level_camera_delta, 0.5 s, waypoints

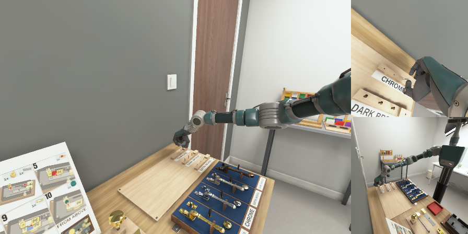R 39 448 830, 3 100 4, -80 0 60, 6, tips 17 31 106, 18 62 108, 6 43 74, -10 40 66, -22 39 59. Base. Camera 484, 0 30 95, 100 -1 0

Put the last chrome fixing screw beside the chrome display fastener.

R499517500500500500501t501500500i500500500m500500500r500500500l500500500
